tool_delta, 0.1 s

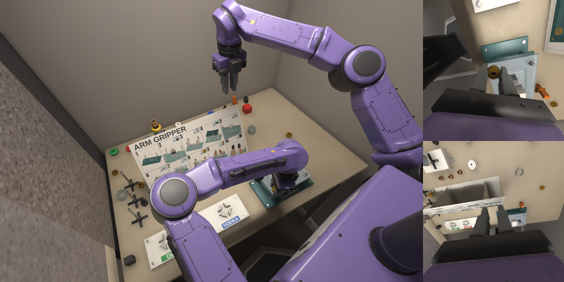R 34 394 566, 0 100 0, 89 0 45, 21. L 189 656 312, 0 100 0, -6 0 100, 27. Base. Camera 747, -5 77 64, 100 7 0

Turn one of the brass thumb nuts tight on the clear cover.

R500499500500500500500 L500500499500500569474 B500500500
